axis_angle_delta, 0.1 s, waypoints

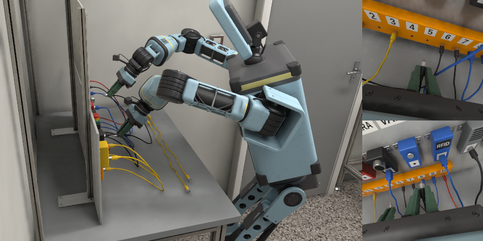R 665 -57 237, 62 25 -74, 37 -93 0, 13. L 592 72 118, 59 28 -76, 43 -90 0, 13. Base. Camera 296 1383 848, 4 -90 -44, -99 -7 7

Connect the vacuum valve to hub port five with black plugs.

right position: 1.7 0.8 -0.8; rotation: 0.00 0.00 1.00 1.5; gripper: 0.0
left position: 2.5 1.2 -1.7; rotation: 0.04 -0.05 1.00 2.6; gripper: 0.0
base: 0.0 0.1 0.0
